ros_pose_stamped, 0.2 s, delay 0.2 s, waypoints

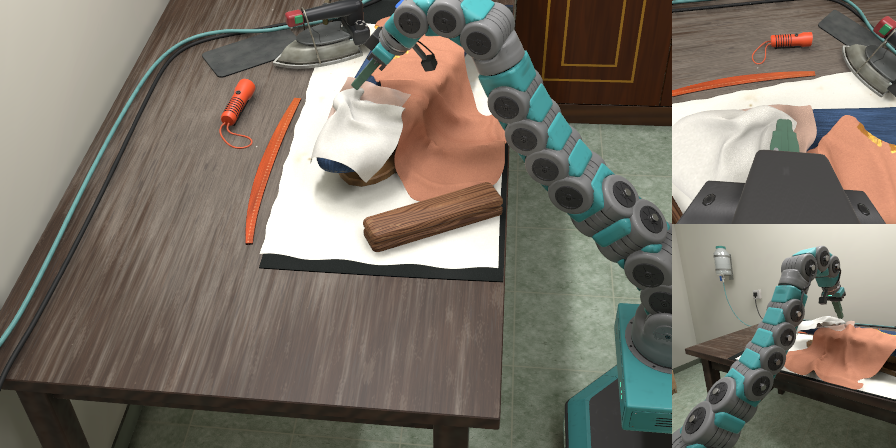R 710 -231 938, 56 -19 -81, -31 -95 1, 0. Camera 427 1395 2047, 16 -72 -67, -99 -15 -7
pose: {position: {x: 0.7103, y: -0.2307, z: 0.9377}, orientation: {x: 0.940, y: -0.146, z: 0.304, w: 0.051}}
gripper: {position: 0.0000}

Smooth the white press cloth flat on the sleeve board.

pose: {position: {x: 0.7145, y: -0.2347, z: 0.9265}, orientation: {x: 0.939, y: -0.143, z: 0.309, w: 0.050}}
